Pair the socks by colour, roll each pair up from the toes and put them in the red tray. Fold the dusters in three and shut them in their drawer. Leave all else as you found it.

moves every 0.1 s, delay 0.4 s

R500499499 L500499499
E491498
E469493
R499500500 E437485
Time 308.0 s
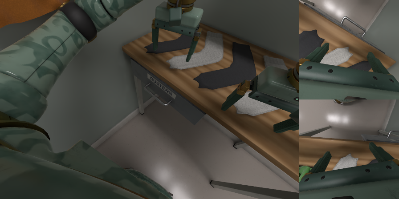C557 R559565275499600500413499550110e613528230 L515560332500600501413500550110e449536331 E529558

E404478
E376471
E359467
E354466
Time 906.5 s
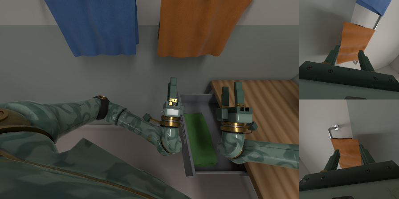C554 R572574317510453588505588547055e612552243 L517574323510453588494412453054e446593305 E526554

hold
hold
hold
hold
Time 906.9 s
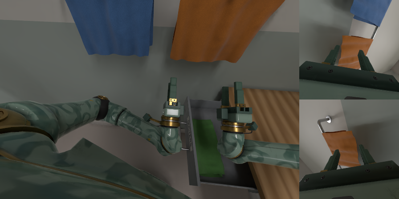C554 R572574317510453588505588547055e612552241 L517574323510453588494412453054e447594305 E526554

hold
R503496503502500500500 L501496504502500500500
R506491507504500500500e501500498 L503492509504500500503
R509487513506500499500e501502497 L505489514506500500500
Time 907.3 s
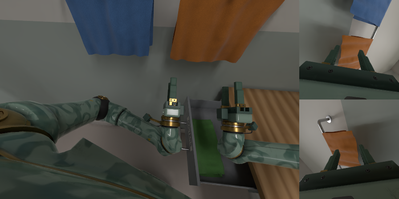C554 R572574317510453588505588547055e612552241 L517574323509453588494412453054e447594306 E526554

R510486516507500499503e500504498 L507487518508500499500
R509487518508499499500 L506488521508500499500
R507489520508499499500 L504490522508499499500
R504492522507500499500 L503493523507500500500
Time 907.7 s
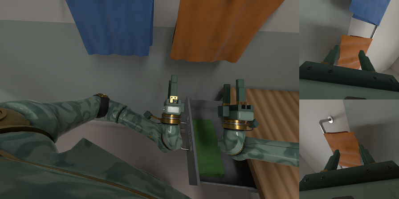C554 R574571320509448585506586552055e613552241 L519571326509449585494414449057e448591308 E526554

R502494523505500500500 L502494524506500500500
R501496524504500500500 L502496524505500500500
R501496523504500500500 L502497523504500500500
R501498519503500500500 L501497519503500500500
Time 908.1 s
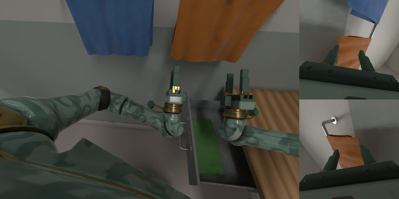C554 R578566328508439579507579561058e610554244 L521567336508439579493421439057e449586313 E526554

R501499514502500500500e490501511 L501498514502500500500
R500499507 L500499507
hold
hold
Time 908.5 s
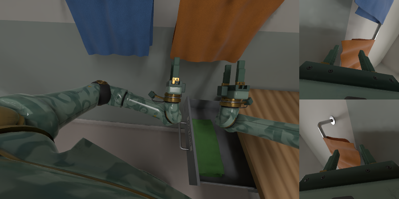C554 R579565338507434575506575566058e605557249 L522565345508434574493425434057e449582316 E526554

hold
R500495500501500500495 L500496499500500500497e501495503
R500491501501501500485 L501492499
R500488500 L500489499500501499489
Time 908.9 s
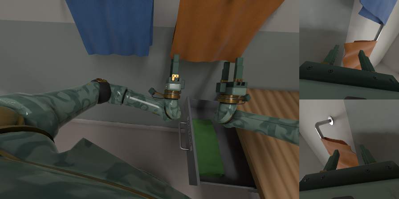C554 R579564340507433574507574566058e603556251 L522565347508433574493426433057e449581316 E526554

R500489498500500500488 L500489498500501499478
R500492496 L499492496
R499496495500500500486 L499496495500499500486
R499499494 L499500494
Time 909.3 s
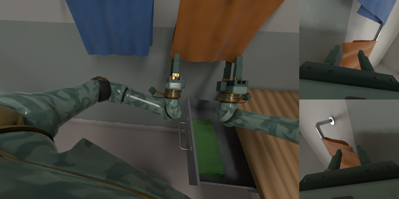C554 R579562340508433574507574567043e604555251 L522563347508433574493425434044e449579318 E526554

R499501494500500500490 L499501493500500500490
R500503494 L500502494
R500504496500500500495 L500503497501500500495
R500503499 L500503499
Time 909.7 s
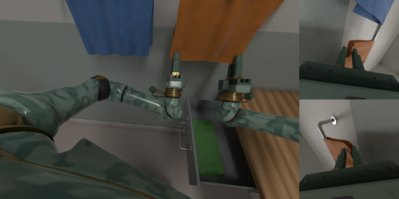C554 R579560338508433574507574567017e605553250 L522561345507433574493425434018e449579318 E526554

R499502500 L499503500
R499501500
hold
L500500500
